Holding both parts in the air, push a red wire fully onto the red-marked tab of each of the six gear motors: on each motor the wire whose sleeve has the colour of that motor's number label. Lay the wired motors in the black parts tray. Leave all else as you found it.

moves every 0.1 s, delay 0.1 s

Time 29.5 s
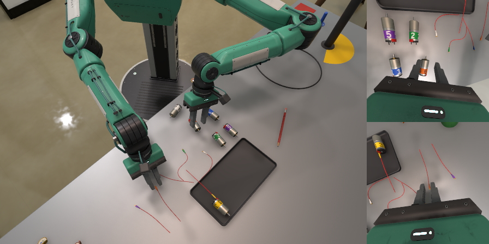C559 R474696311526587458415500448015e413649415 L508693366491593464415474454036e595643429

R498510502 L499513501e499502499
R499507502 L499510501
R499505502 L500507501
R499503503 L500503501
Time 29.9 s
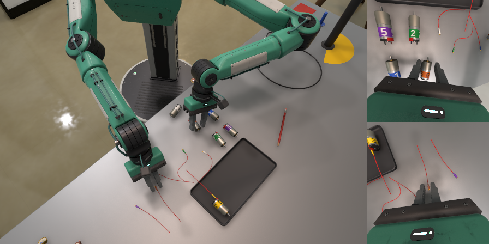C559 R474701311525587457414500449015e414651416 L508699366491593464415474454036e595644429

hold
R498499502
L499499501
hold
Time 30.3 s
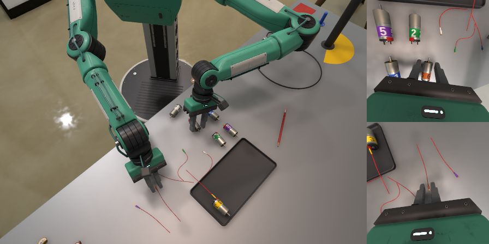C559 R474702311526587457414500449015e415651416 L508700366491593464415474454036e595644429

hold
hold
R498499502500500500485 L499499501500500500464
hold
R499499502
